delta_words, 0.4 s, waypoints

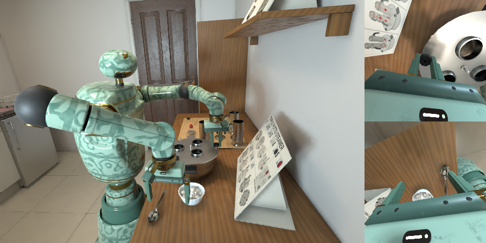R -69 427 503, 0 100 0, -98 0 19, 110. L 140 434 871, -1 100 -1, -100 -1 -2, 26. Base. Camera 1388, -2 33 94, 100 6 0

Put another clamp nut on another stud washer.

R right 0 tipaway 0 L down 6 cw 7 close 26 B500500500
